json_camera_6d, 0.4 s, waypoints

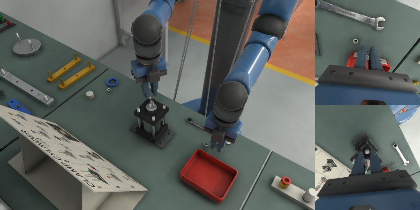R -24 -42 839, 1 67 74, 92 -30 26, 18. L 187 126 833, 0 67 74, 87 37 -34, 12. Base. Camera 1599, -1 -67 -74
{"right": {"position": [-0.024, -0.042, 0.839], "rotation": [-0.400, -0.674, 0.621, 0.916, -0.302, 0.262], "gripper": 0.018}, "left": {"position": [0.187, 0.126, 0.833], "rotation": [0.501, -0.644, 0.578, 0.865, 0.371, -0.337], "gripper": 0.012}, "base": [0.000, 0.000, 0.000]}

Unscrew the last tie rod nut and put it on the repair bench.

{"right": {"position": [-0.026, -0.042, 0.840], "rotation": [-0.396, -0.674, 0.624, 0.918, -0.300, 0.258], "gripper": 0.018}, "left": {"position": [0.200, 0.150, 0.854], "rotation": [0.491, -0.647, 0.583, 0.871, 0.358, -0.336], "gripper": 0.000}, "base": [0.000, 0.000, -0.001]}
